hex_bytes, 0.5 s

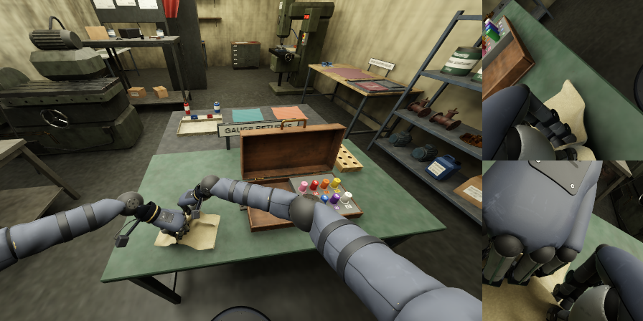R -212 623 359, -2 100 1, -98 -2 20, 1, tips 16 33 125, 22 49 125, 4 49 125, -12 47 121, -28 49 109. L -233 621 262, 2 100 1, -100 2 2, 1, tips 14 -33 125, 21 -48 125, 3 -50 126, -13 -48 122, -28 -49 109. Base. Head 0 42. Camera 682, 0 67 74, 100 0 0

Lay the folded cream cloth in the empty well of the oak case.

7A783D45C81E80664CFFF80080080080080080080080080080080080080080080078F6E045C7DA803654FFF800800800800800800800800800800800800800800800800800800800800
